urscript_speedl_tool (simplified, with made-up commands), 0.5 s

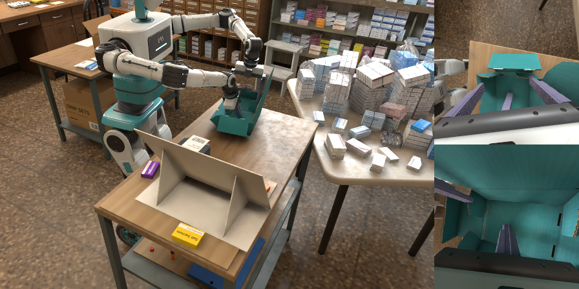R 133 790 1347, 30 89 34, -28 43 -86, 0. L 152 721 1423, -9 100 3, 98 9 -16, 127. Base. Camera 811, 2 58 82, 100 -3 0

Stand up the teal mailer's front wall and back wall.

right: speedl(in_tool([-0.116, 0.038, -0.179, -0.16, -0.08, -0.03]), a=5)
right: rq_move(255)
left: speedl(in_tool([0.001, -0.008, 0.002, 0.00, 0.00, 0.00]), a=5)
left: rq_move(0)
set_base([0.000, 0.000, 0.000])
